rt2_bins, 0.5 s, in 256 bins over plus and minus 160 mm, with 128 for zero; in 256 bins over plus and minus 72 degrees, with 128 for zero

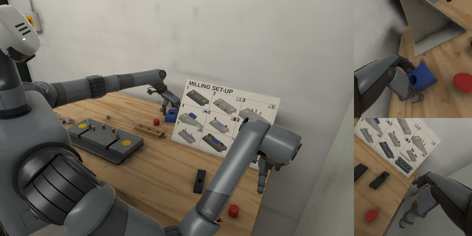R 593 -347 141, 1 0 -100, 91 42 0, 96, tips 17 -13 122, 29 106 123, 6 107 125, -18 107 121. L 746 312 26, 1 0 -100, -63 78 -1, 71, tips 17 -3 124, 28 -90 125, 6 -90 125, -13 -40 67. Base. Camera 46 -587 637, 55 68 -49, 78 -63 2

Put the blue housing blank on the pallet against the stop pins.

0 128 128 128 128 128 128 0 128 128 128 128 128 128 128 128 128 128 128 128 128 128 128 128 128 128 98 128 123 128 128 133 128 128 135 128 128 128 128 128 128 128
